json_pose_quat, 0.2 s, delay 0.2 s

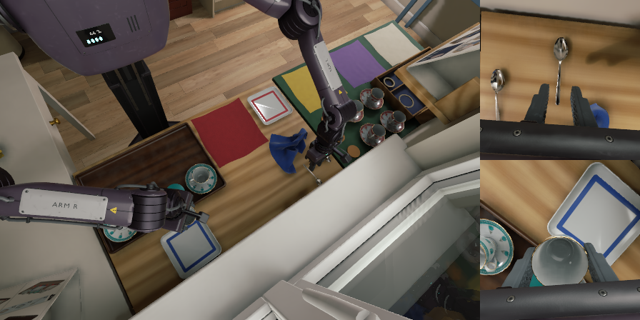R 502 -61 120, 13 12 -98, 69 -72 0, 62. L 585 452 70, 27 0 -96, 2 -100 0, 28. Base. Camera 621 -41 886, -24 28 -93, 54 83 12
{"right": {"position": [0.502, -0.061, 0.120], "rotation": [0.033, -0.924, -0.373, -0.082], "gripper": 0.062}, "left": {"position": [0.585, 0.452, 0.070], "rotation": [0.000, 0.990, 0.011, 0.138], "gripper": 0.028}, "base": [0.000, 0.000, 0.000]}

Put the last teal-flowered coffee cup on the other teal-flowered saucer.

{"right": {"position": [0.496, -0.157, 0.119], "rotation": [0.034, -0.919, -0.385, -0.081], "gripper": 0.047}, "left": {"position": [0.585, 0.453, 0.070]}}
